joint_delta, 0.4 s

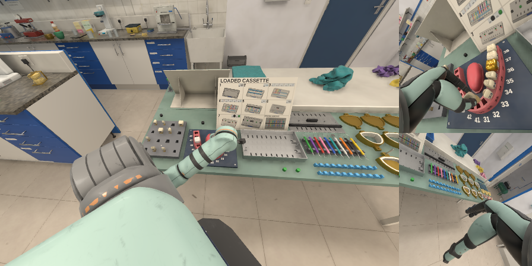R joints 36 -13 18 131 59 -164 57, 439 -225 1040, 0 0 -100, 100 0 0, 81, tips 13 -10 103, 18 89 104, 3 90 105. L joints 6 18 -4 121 40 -148 130, 370 358 875, 0 1 -100, -29 -96 -1, 7, tips 13 -24 104, 13 -50 106, 5 -38 53. Torso joints 301. Base. Head 52 45. Camera 78 64 1429, 39 55 -74, 78 -62 -5

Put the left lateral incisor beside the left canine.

R497503498499500504500500 L483551449455480593520493t501486496i502514495m500500500 B500500500 E500500
